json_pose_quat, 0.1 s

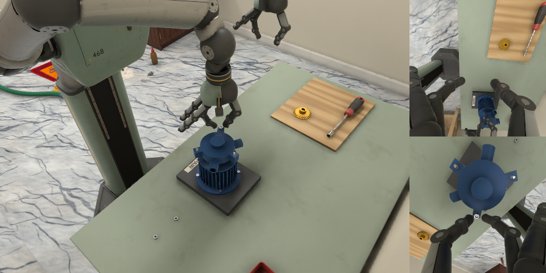R 489 47 187, 0 1 -100, -71 -70 -1, 14, tips 0 -17 145, 23 103 129, 0 15 147, -23 99 132. L 433 342 291, 0 0 -100, 100 0 0, 47, tips 0 33 145, 23 -103 129, 0 -32 146, -23 -103 129. Base. Camera 869 -401 761, -48 49 -73, 75 66 -5
{"right": {"position": [0.489, 0.047, 0.187], "rotation": [0.003, -0.923, 0.386, -0.001], "gripper": 0.014, "thumb": [0.000, -0.017, 0.145], "index": [0.023, 0.103, 0.129], "middle": [0.000, 0.015, 0.147], "ring": [-0.023, 0.099, 0.132]}, "left": {"position": [0.433, 0.342, 0.291], "rotation": [0.003, 0.707, 0.707, 0.000], "gripper": 0.047, "thumb": [0.000, 0.033, 0.145], "index": [0.023, -0.103, 0.129], "middle": [0.000, -0.032, 0.146], "ring": [-0.023, -0.103, 0.129]}, "base": [0.000, 0.000, 0.000]}

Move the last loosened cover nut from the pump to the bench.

{"right": {"position": [0.488, 0.048, 0.182], "rotation": [0.002, -0.916, 0.401, -0.002], "thumb": [0.000, -0.016, 0.145], "index": [0.023, 0.102, 0.129], "middle": [0.000, 0.014, 0.147], "ring": [-0.023, 0.102, 0.129]}, "left": {"position": [0.433, 0.343, 0.291], "gripper": 0.048, "index": [0.023, -0.102, 0.129], "ring": [-0.023, -0.102, 0.129]}}
